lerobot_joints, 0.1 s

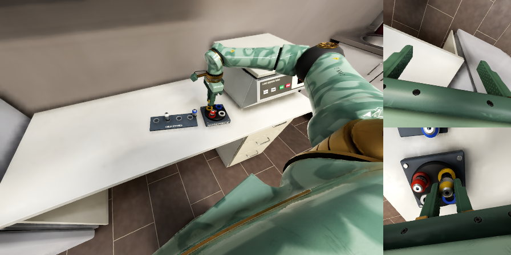R joints 99 62 -97 90 -121 96 -73, 533 -397 839, 0 -1 -100, 95 -31 0, 23. L joints 8 118 6 118 144 -93 56, 402 404 1004, 0 0 -100, 0 100 0, 110. Torso joints 234. Base. Head -34 52. Camera 174 -42 1260, 51 -34 -79, -56 -83 0
{"right_j1.pos": 99.5, "right_j2.pos": 62.1, "right_j3.pos": -97.3, "right_j4.pos": 90.0, "right_j5.pos": -120.9, "right_j6.pos": 96.1, "right_j7.pos": -72.9, "right_grip.pos": 21, "left_j1.pos": 8.5, "left_j2.pos": 118.4, "left_j3.pos": 5.8, "left_j4.pos": 118.2, "left_j5.pos": 143.7, "left_j6.pos": -93.1, "left_j7.pos": 55.9, "left_grip.pos": 100, "t1.pos": 233.8, "forward.pos": 0.0, "left.pos": 0.0, "turn_left.pos": 0.0, "pan.pos": -33.9, "tilt.pos": 52.1}

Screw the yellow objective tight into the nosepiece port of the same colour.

{"right_j1.pos": 98.6, "right_j2.pos": 61.9, "right_j3.pos": -97.3, "right_j4.pos": 89.9, "right_j5.pos": -120.8, "right_j6.pos": 95.2, "right_j7.pos": -72.4, "right_grip.pos": 16, "left_j1.pos": 8.5, "left_j2.pos": 118.4, "left_j3.pos": 5.8, "left_j4.pos": 118.2, "left_j5.pos": 143.7, "left_j6.pos": -93.1, "left_j7.pos": 55.8, "left_grip.pos": 100, "t1.pos": 233.8, "forward.pos": 0.0, "left.pos": -0.1, "turn_left.pos": 0.0, "pan.pos": -33.9, "tilt.pos": 52.1}
